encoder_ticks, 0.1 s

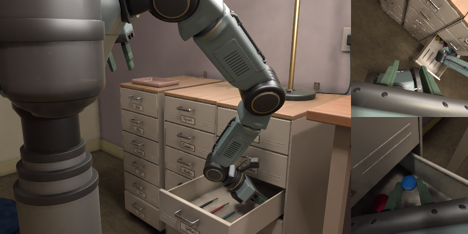R joints 37 42 -100 65 20 -76 151, 326 -503 23, 9 -78 -62, -99 -12 1, 32. L joints 94 8 -88 120 75 -87 96, 320 -69 447, 29 -18 -94, -29 -95 10, 47. Torso joints 96. Camera -591 -284 530, 97 7 -25, 7 -100 -1
2469,2522,915,2792,2279,1179,3762,32,3116,2144,1050,3414,2902,1059,3142,47,96

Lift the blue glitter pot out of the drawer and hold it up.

2469,2524,915,2799,2278,1175,3765,27,3101,2140,1018,3428,2808,1098,3121,47,96
